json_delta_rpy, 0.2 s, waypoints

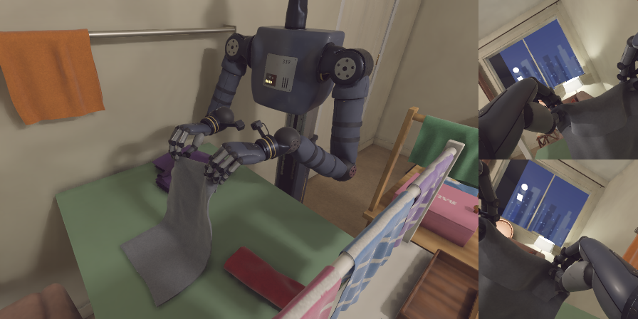R 542 -45 1056, 72 12 -69, 70 -11 71, 0, tips 21 44 122, 23 60 127, 3 54 125, -13 50 122, -28 51 109. L 552 106 1074, 64 -33 -69, -70 11 -70, 0, tips 14 -46 121, 20 -61 126, 3 -60 126, -12 -53 121, -28 -55 109. Base. Camera 905 490 1441, -65 -55 -53, -66 75 3

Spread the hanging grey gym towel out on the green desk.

{"right": {"position": {"x": -1.3, "y": 0.1, "z": 0.7}, "rotation": {"roll": 0.0, "pitch": -0.1, "yaw": 0.0}, "thumb": {"thumb_x": -2.2, "thumb_y": 20.1, "thumb_z": -9.7}, "index": {"index_x": -3.2, "index_y": -19.2, "index_z": -7.5}, "middle": {"middle_x": 0.6, "middle_y": -5.9, "middle_z": -2.5}, "ring": {"ring_x": 0.0, "ring_y": -0.1, "ring_z": 0.0}, "little": {"little_x": 0.1, "little_y": 0.4, "little_z": 0.0}}, "left": {"position": {"x": -1.2, "y": 0.0, "z": 0.8}, "rotation": {"roll": 0.0, "pitch": -0.1, "yaw": 0.0}, "thumb": {"thumb_x": 4.1, "thumb_y": -17.2, "thumb_z": -8.5}, "index": {"index_x": -0.5, "index_y": 17.2, "index_z": -6.7}, "middle": {"middle_x": 1.1, "middle_y": 10.2, "middle_z": -4.8}, "ring": {"ring_x": 0.0, "ring_y": 0.2, "ring_z": -0.1}}, "base": {"forward": 0.1, "left": 0.0, "turn_left": 0.0}}
